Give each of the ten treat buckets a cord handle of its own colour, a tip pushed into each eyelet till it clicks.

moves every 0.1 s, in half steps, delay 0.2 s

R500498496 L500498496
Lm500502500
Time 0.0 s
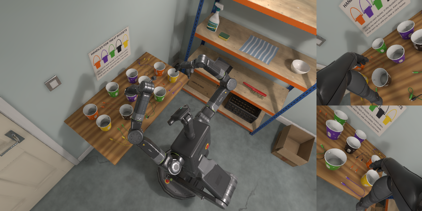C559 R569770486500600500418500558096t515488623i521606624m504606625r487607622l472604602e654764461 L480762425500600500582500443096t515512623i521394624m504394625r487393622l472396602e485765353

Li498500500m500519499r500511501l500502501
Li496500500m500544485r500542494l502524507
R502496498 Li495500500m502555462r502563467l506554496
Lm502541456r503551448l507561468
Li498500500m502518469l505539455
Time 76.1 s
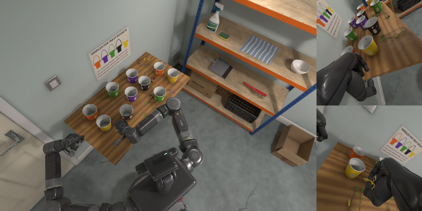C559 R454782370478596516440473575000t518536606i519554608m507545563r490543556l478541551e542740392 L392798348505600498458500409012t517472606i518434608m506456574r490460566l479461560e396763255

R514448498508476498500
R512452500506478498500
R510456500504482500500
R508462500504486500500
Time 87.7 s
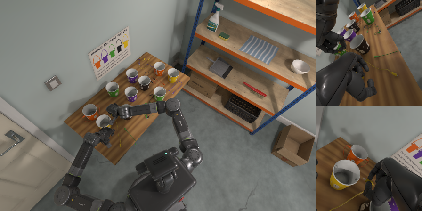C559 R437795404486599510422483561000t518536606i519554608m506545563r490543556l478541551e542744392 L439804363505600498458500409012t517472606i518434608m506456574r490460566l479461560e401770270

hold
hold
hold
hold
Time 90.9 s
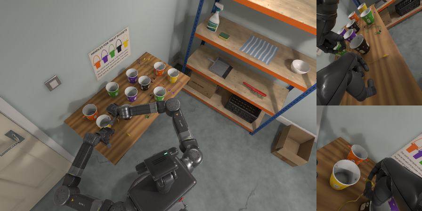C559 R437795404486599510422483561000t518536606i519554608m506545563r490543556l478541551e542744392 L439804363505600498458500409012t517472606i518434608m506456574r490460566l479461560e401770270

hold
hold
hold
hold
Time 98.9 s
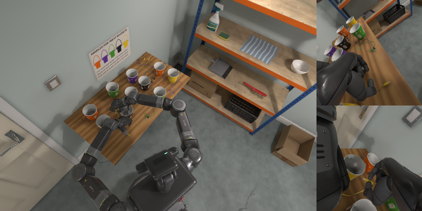C559 R443797412482598500402482502000t518536606i519554608m506545563r490543556l478541551e551750394 L466804383504600497442500419012t517472606i518434608m506456574r490460566l479461560e416769297

L498544496
L498574496
L498592496
L498600496
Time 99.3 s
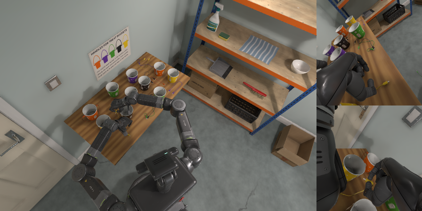C559 R443797412482598500402482502000t518536606i519554608m506545563r490543556l478541551e551750394 L466810383504600497442500419012t517472606i518434608m506456574r490460566l479461560e417774296

L498596496
L500582496
L500564496
L500542498
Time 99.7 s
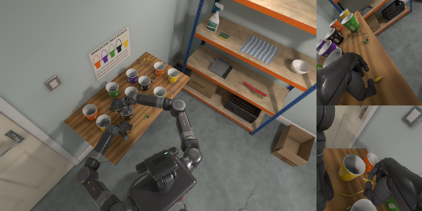C559 R443797412482598500402482502000t518536606i519554608m506545563r490543556l478541551e551750394 L465829383504600496442500419012t517472606i518434608m506456574r490460566l479461560e421783293

L500526498
L500514498
L500510498
L500504498
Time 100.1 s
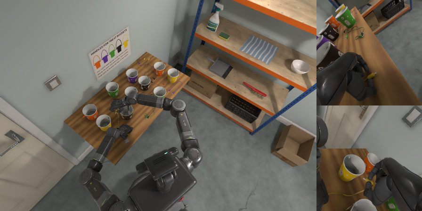C559 R443797412482598500402482502000t518536606i519554608m506545563r490543556l478541551e551750394 L465837383504600497442500419012t517472606i518434608m506456574r490460566l479461560e422785293

hold
hold
Lt500497500i500503500
Lt500495500i500505500
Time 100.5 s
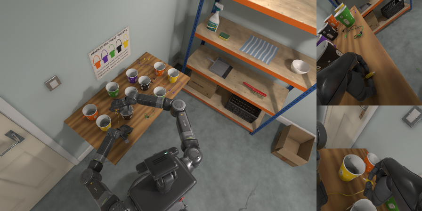C559 R443797412482598500402482502000t518536606i519554608m506545563r490543556l478541551e551750394 L465839383504600497442500419012t517472606i518434608m506456574r490460566l479461560e423786293

hold
Li501505500
Li501505500
Lt500499500i501505500
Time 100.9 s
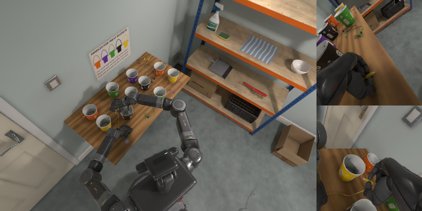C559 R443797412482598500402482502000t518536606i519554608m506545563r490543556l478541551e551750394 L465839383504600497442500419006t517468606i518438608m506456574r490460566l479461560e423786293

Lt500498500i500505500
Lt500497500i500505500
Lt500497500i500505500
Lt500500499i500502499
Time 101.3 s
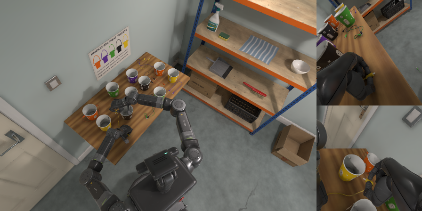C559 R443797412482598500402482502000t518536606i519554608m506545563r490543556l478541551e551750394 L465839383504600497442500419000t517466607i519444608m506456574r490460566l479461560e423786293

Lt501497498i501503497m500500497r500500498l500500498
Lr500500497
Lt501495498i501505498m500500497l501500497
Lm500500497r500500497
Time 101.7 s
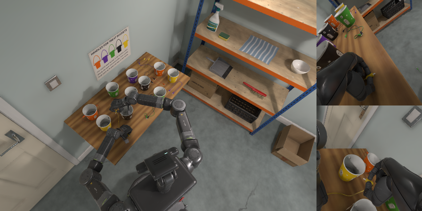C559 R443797412482598500402482502000t518536606i519554608m506545563r490543556l478541551e551750394 L465839383504600497442500419000t517466606i519445608m506456573r490460566l479461559e423786293

Lm500500497r500500497l501499497
Lt500496498m500500497r500500497
hold
Li501504497m500500497r500499498l500500498
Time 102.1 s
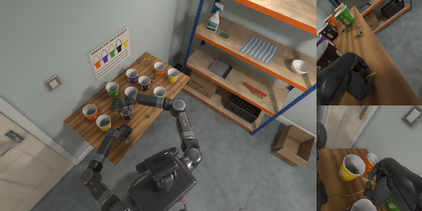C559 R443797412482598500402482502000t518536606i519554608m506545563r490543556l478541551e551750394 L465839383504600497442500419000t518465606i519446609m506456569r490460562l479461556e423786293

Lt500492496i501508495m500499498l500499498
L500494498t501487494i502512492m500499498
L500488498t501485492i503514490m500499498r500499498l500499499
R500496498 L500482498t502485492l500499498
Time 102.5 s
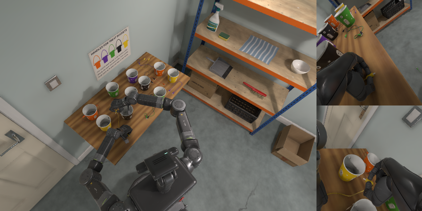C559 R443797412482598500402482502000t518536606i519554608m506545563r490543556l478541551e551750394 L465839383504600497442500419000t518465606i519446608m506456566r490460559l479460553e423786293

R500490498 L500468498m500500498e490482504
R500482498500502498500 L500450498r499499499
R500470496 L500426498
R500460496498504498500 L502406496
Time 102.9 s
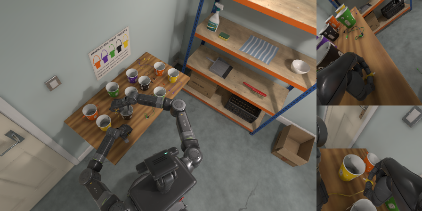C559 R443796412482598500402482502000t518536606i519554608m506545563r490543556l478541551e551749394 L465836383504600497442500419000t518464606i519446608m507455564r491459557l478458552e422785293

R502452496498504498500 L502390498r500499499
R502448498498504498500 L500382498
R502448498498504498500e496468500 L496384498
R504452500496506498500 L492392498500496500500e482444510
